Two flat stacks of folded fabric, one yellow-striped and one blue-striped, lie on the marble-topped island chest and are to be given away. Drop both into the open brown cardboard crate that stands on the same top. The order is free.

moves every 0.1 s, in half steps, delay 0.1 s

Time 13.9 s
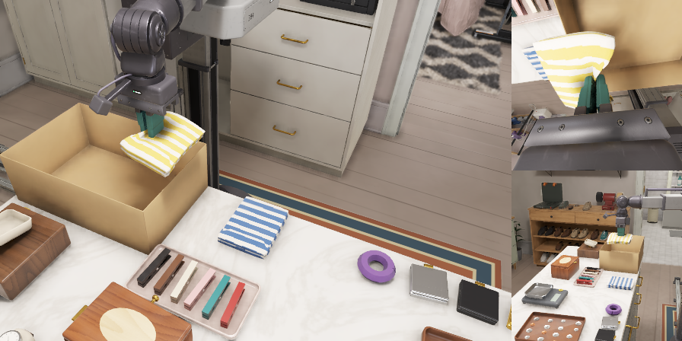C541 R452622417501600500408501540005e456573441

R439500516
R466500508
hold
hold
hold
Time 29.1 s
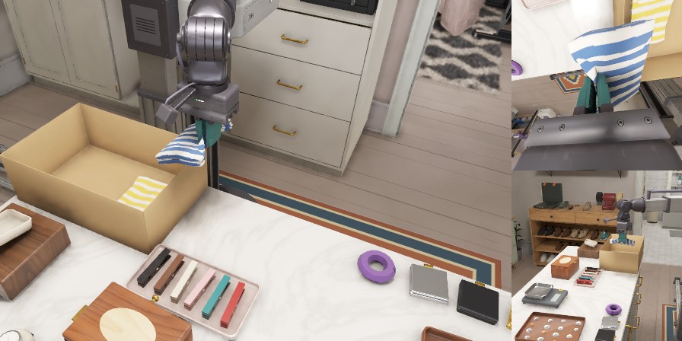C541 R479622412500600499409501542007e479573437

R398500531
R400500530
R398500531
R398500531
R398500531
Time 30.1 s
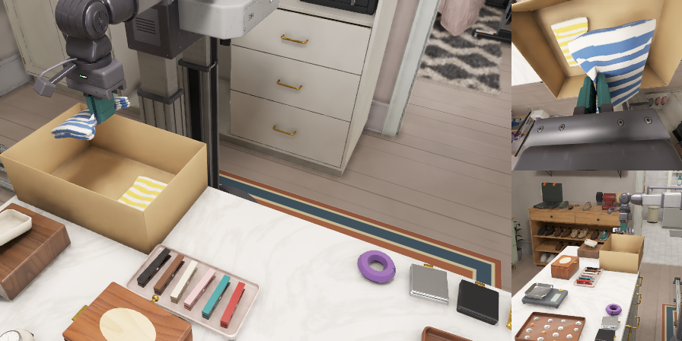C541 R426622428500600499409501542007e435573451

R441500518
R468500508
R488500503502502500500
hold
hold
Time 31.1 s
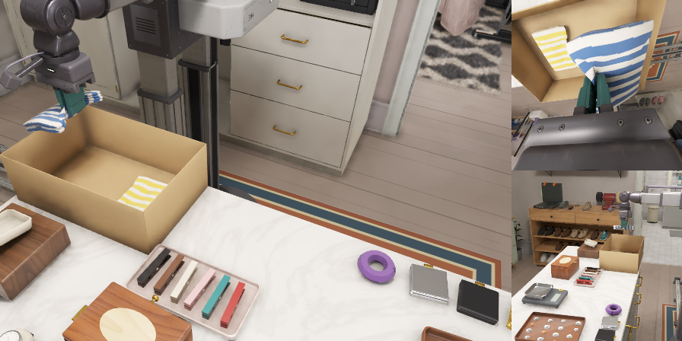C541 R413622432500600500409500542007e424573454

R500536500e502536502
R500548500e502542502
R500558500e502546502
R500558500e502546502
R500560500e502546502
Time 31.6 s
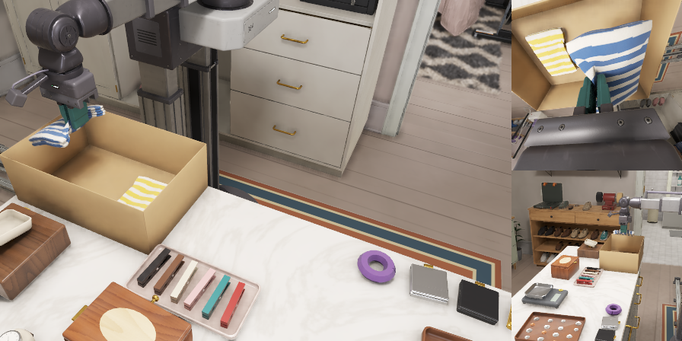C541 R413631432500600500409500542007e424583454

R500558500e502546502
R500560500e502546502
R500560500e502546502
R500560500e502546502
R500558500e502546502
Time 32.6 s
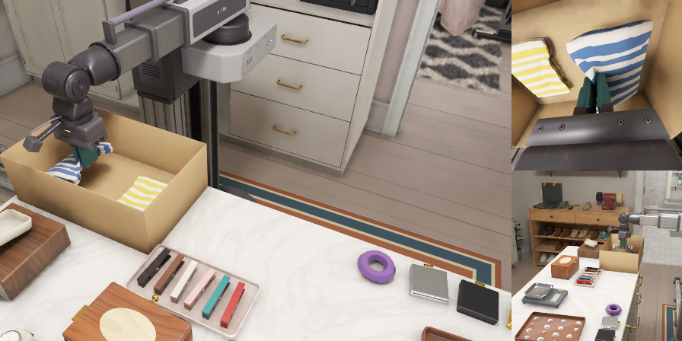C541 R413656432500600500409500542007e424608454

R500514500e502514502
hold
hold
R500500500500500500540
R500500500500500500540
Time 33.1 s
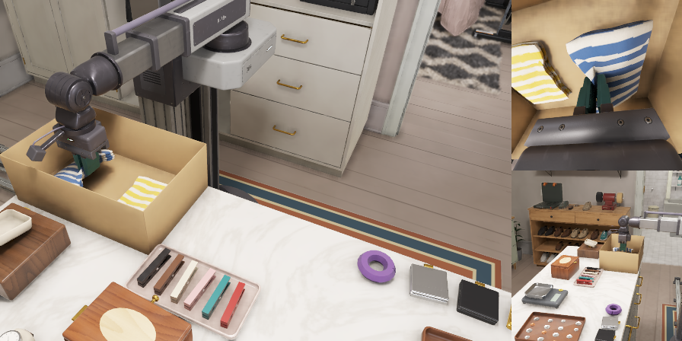C541 R413661432500600500409500542007e424612454

R500500500500500500540
R500500500500500500540
R500500500500500500540
R500500500500500500540
R500500500500500500534
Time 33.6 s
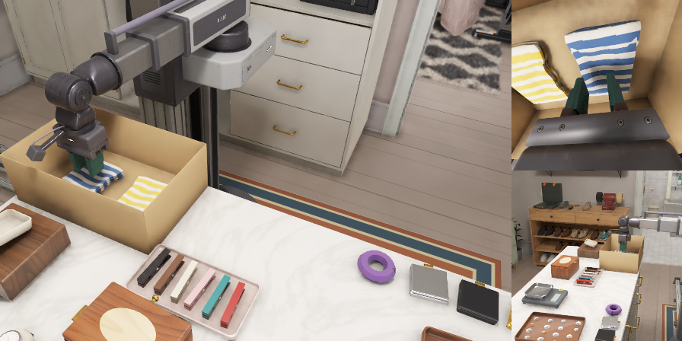C541 R413661432500600500409500542036e424612454

hold
hold
hold
hold
hold
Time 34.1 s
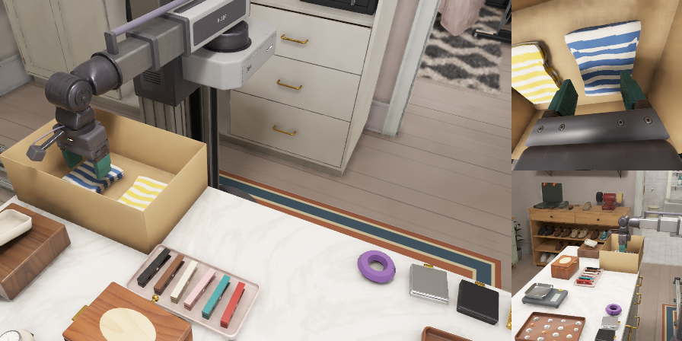C541 R413661432500600500409500542070e424612454

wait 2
R500496500
R500486500e502486502
R500472500e502472502
R500460500e502462502
R500446500e502456502
R500440500e502454502
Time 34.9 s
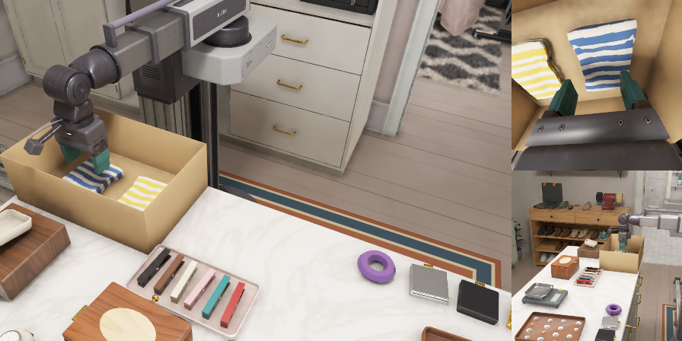C541 R413656432500600500409500542070e424607454

R500440500e502454502
R500440500e502454502
R500442500e502454502
R500442500e502454502
R500440500e502454502
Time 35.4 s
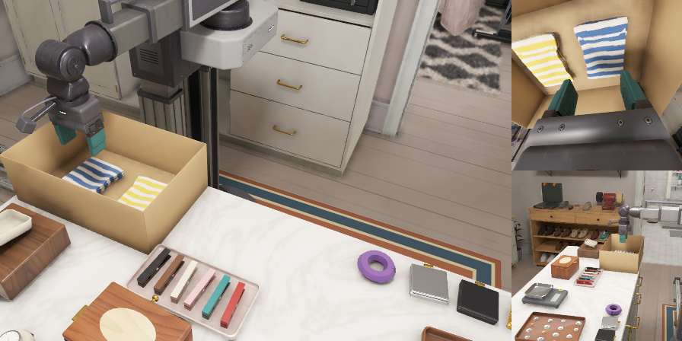C541 R413643432500600500409500542070e424594454

R500442500e502454502
R500442500e502454502
R500448500e502454502
R500458500e502458502
R500476500e502476502
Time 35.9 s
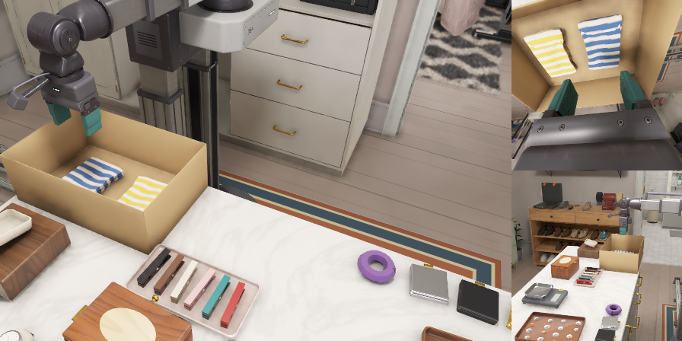C541 R413630432500600500409500542070e424582454

hold
hold
hold
hold
hold
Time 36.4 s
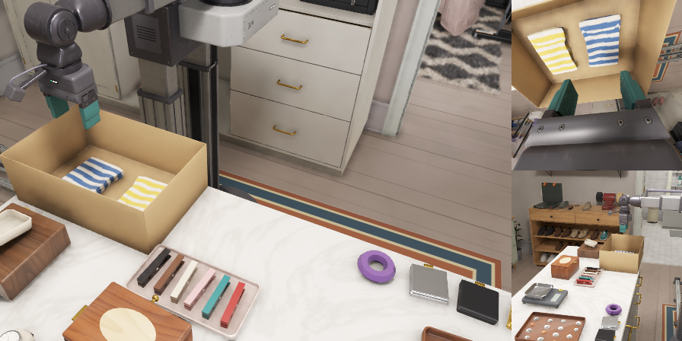C541 R413627432500600500409500542070e424579454

hold
hold
hold
hold
hold
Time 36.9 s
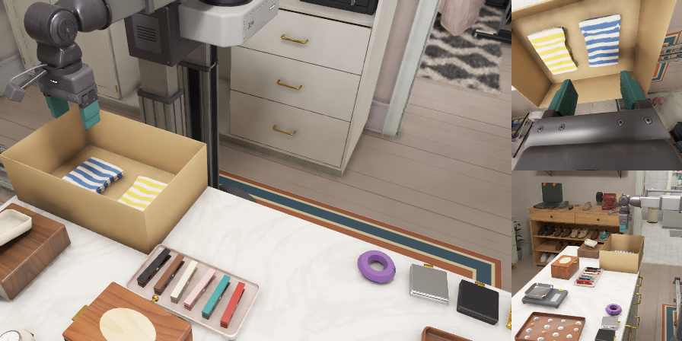C541 R413627432500600500409500542070e424579454

done
